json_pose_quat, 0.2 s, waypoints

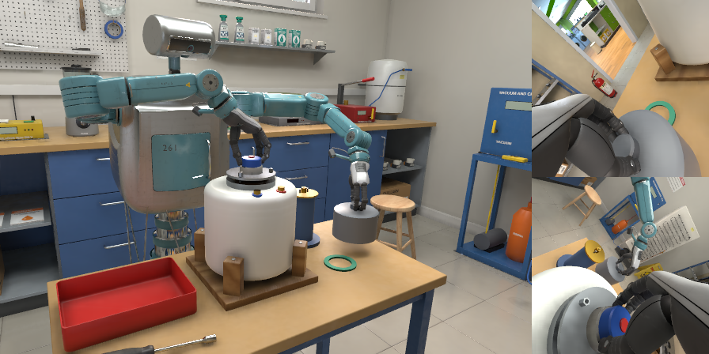R 474 74 1030, 26 0 -97, 0 100 0, 42, tips 16 18 124, 24 74 125, 3 77 125. L 506 448 855, 0 0 -100, -87 50 0, 30, tips 15 -21 124, 21 -67 125, 3 -67 125. Base. Camera 1331 -402 1243, -82 51 -26, 52 86 3
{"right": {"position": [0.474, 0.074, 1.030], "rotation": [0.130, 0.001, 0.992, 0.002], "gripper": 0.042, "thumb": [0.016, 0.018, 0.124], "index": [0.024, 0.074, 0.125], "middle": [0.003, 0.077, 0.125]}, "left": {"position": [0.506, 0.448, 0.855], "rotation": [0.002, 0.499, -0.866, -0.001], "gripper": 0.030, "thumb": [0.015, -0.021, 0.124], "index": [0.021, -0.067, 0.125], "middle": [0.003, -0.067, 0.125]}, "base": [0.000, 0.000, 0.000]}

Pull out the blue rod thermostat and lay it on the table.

{"right": {"position": [0.474, 0.075, 1.045], "rotation": [0.131, 0.001, 0.991, 0.003], "gripper": 0.028, "thumb": [0.021, 0.072, 0.098], "index": [0.020, 0.037, 0.110], "middle": [0.004, 0.054, 0.117]}, "left": {"gripper": 0.016, "thumb": [0.021, -0.073, 0.096], "index": [0.020, -0.029, 0.106], "middle": [0.005, -0.046, 0.116]}}
